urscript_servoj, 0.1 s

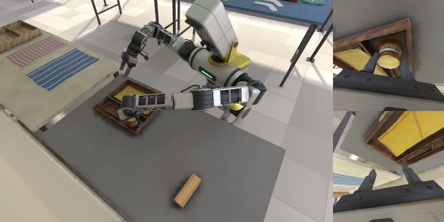R joints 147 84 -122 128 -100 86 -126, 410 -361 136, 56 -13 -82, 21 98 0, 72. L joints 111 -8 -124 50 -28 66 117, 518 -111 43, -8 -39 -92, 98 -21 0, 54. Torso joints 235. Base. Camera 694 479 771, -36 -54 -76, -80 60 -4
servoj([2.5607, 1.4663, -2.1348, 2.2331, -1.7399, 1.4947, -2.1923]) # right
rq_move(88) # right
servoj([1.9300, -0.1316, -2.1711, 0.8692, -0.4949, 1.1448, 2.0506]) # left
rq_move(130) # left
set_torso([0.235])
set_base([0.000, 0.000, 0.0000])

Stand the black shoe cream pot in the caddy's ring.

rq_move(98) # left
set_base([0.000, 0.000, 0.0003])
